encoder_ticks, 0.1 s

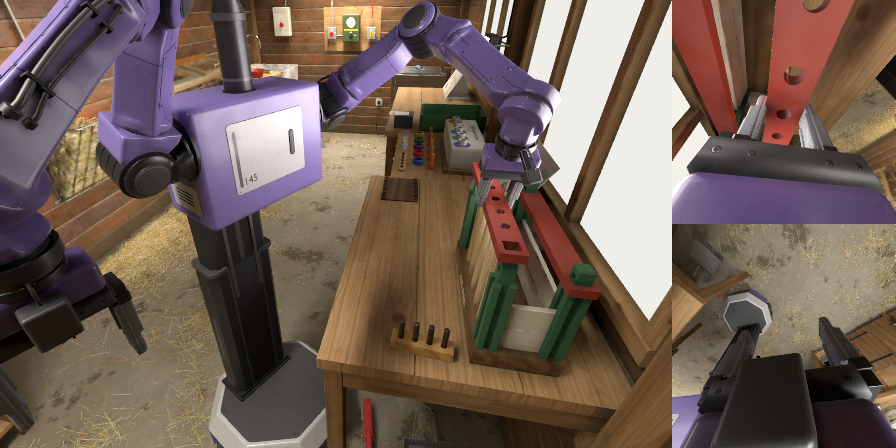R joints 158 -13 -48 115 48 -73 -38, 367 -459 328, 0 0 -100, 0 -100 0, 94. L joints 135 25 35 85 99 99 -60, 537 254 283, -13 22 -97, -88 -47 1, 46. Torso joints 835. Base. Camera 710 -461 638, -55 64 -53, 76 65 -2
3850,1902,1497,3360,2596,1217,1611,94,3585,2331,2441,3016,3170,3175,1370,46,835,0,0,2048

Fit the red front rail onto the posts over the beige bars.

3851,1902,1496,3360,2596,1217,1611,94,3584,2326,2436,3009,3174,3171,1367,38,835,0,0,2048
